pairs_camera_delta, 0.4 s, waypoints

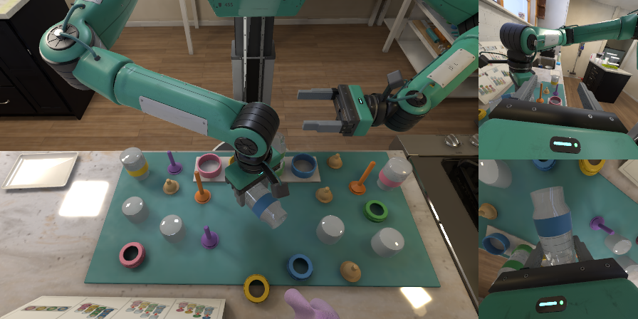R 30 76 614, 2 61 79, -79 50 -36, 58. L 142 -107 564, -100 -2 1, 2 -80 60, 84. Base. Camera 668, -2 -60 -80

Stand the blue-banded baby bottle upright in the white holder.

R: position x=-7 y=-103 z=-26 rotation rx=-0.1 ry=-17.5 rz=-22.4 grip=-8 | L: position x=+0 y=+0 z=+0 | base forward=+0 left=+0 turn_left=+0.0
